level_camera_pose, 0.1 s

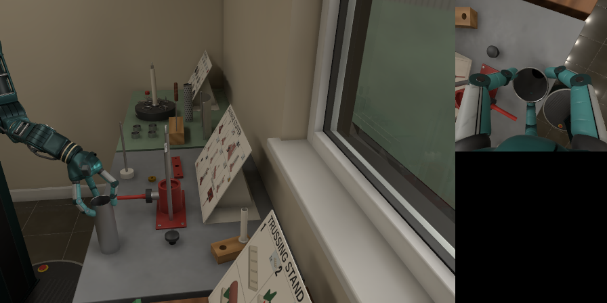R -350 611 871, 35 91 -21, -93 36 -2, 55, tips 0 -34 152, 31 18 152, -32 19 152. Base. Camera 766, 0 45 89, 100 -1 0
R412653468535591479407536498055t500500500i500500500m500500500 B500500500

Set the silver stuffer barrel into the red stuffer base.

R413650467536591478407536498039t500515495i481489493m519489493
